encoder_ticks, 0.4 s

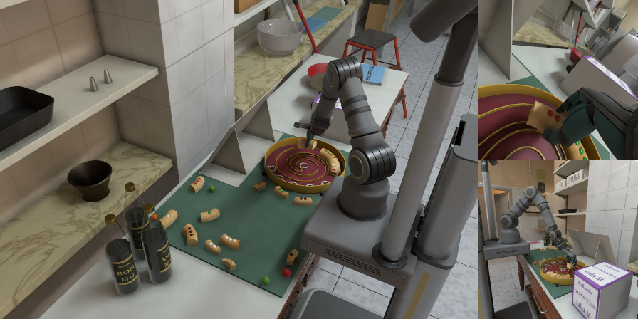R joints 38 39 -12 115 23 -11 14, 367 -364 83, 20 4 -98, 19 -98 0, 19, tips 13 17 104, 12 59 105, 5 38 53. Torso joints 581. Base. Camera -64 965 1045, 39 -69 -61, -87 -49 0
2476,2492,1912,3356,2314,1922,2209,19,13,17,104,12,59,105,5,38,53,581,0,0,2048

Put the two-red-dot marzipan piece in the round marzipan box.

2511,2545,1890,3287,2326,1945,2222,4,14,31,101,14,46,101,5,37,53,581,0,0,2048
